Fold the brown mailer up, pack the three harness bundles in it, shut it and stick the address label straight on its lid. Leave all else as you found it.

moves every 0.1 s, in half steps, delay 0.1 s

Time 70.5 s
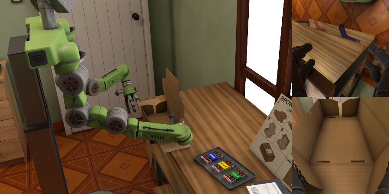C528 R504757650475541588596500527126t519411637i518588637m482584640r482415640e447706597 L458773745522581446468558575100t518559647i518443647m482443647r482558647e398716716

L521414484493500499500t500477499i500532497m500531497r500468497
L529418478t500481497i500523495m500524495r500476495
L533424471495502498500t500509499i500482500m500480499r500517499
Re500502500 L540430462497506499500t500517500i500473501m500465500r500526501e519452498
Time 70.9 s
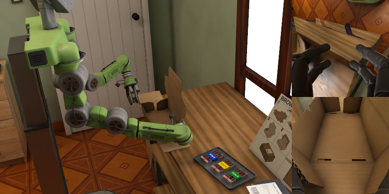C528 R504757650475541588596500527126t519411637i518589636m482584640r482415640e447706597 L463756740523580444468561573040t518533646i518477645m482478645r482524645e400707716

Rm500501499e500504500 L547434454499508498500t500498500i500493501m500480501r500507501e522454494
Rm500499500 L551442448503510497500t500494499i500501499m500490498r500499499
L552452445505508496500t500499500i500502500m500497499r500499500
L550460442506506499500t500507500i500494500m500496500r500506500
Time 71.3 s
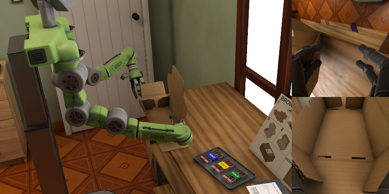C528 R504757650475541588596500527126t519411637i518590636m482584640r482415640e446707597 L473743730521580443473561575061t518538646i518461647m482453646r482539647e404700714

Ri500498502m500501500 L547466441508506503500t500503500i500496500m500501500r500503500
Rm500501500 L544472438513508505500m500504501
L542476434520508504500t500497500i500503500m500502500r500497500
L536482435525506506500t500496500m500505500r500497500
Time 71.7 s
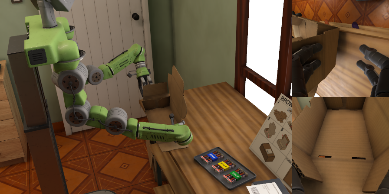C528 R504757650475541588596500527126t518411637i518590636m482585640r482415640e446707597 L484736718515585449476553581069t518543647i518458647m482453647r482543647e410697709

L529490438528504509500t500495500i500504500m500505500r500495500
L522504439531502510500i500502500m500505500
L516518444531502510500t500497500i500504500m500504500r500496500
L509530458530500508500t500489498i500515497m500515498r500484497
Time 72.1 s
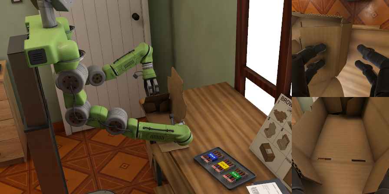C528 R504757650475541588596500527126t518410637i518590636m482585640r482415640e446707597 L489736705508595468475533591057t518538647i518465646m482462646r482538647e413697702

L506540471532500507500t500487498i500516497m500517498r500482497
L501544484530500508500t500500501i500495501m500499501r500501500e509528476
Re504494500 L499542489528500507500t500506501m500492502e510528480
L499544489520500506500i500485503m500489503r500513503
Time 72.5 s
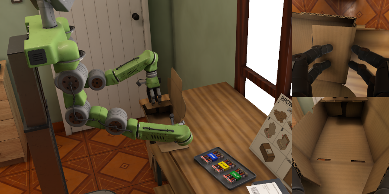C528 R504757650475541588596500527126t518411637i518590636m482585640r482415640e447706597 L491743700503599490474510596040t518531646i518475645m482472645r482527645e415702697

L501544488515500504500t500501500r500504501
L498542496508500503500i500498500m500495501
L496536502t501500500i500504500m500499500r500497500
L495526504t500494499i500509498m500510498r500492498
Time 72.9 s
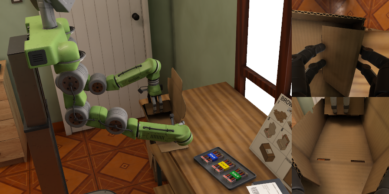C528 R504757650475541588596500527126t518411637i518590636m482585640r482415640e447706597 L491752699500600500474500597057t518536647i518464647m482461647r482535647e416706695

L496514506t500493499i500509499m500513498r500491499
Lt500493499i500507499r500492499
Ri500499501 L497502503t500494499i500506499r500492499
Rt500501500i500499500 L495500504500500500500t500493499i500506499m500508499r500491499
